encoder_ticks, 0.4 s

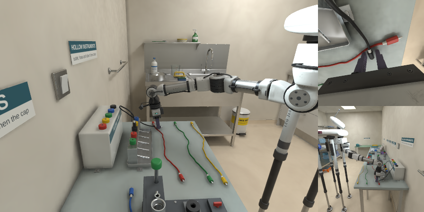R joints 63 88 -103 52 -86 87 -12, 736 -413 839, -15 -1 -99, 2 -100 0, 26. Torso joints 672. Base. Camera 805 550 1325, -7 -94 -35, -100 7 1
2770,3046,872,2642,1074,3035,1907,26,672,0,0,2048

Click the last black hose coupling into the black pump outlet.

2769,3045,872,2641,1073,3035,1906,3,672,0,0,2048
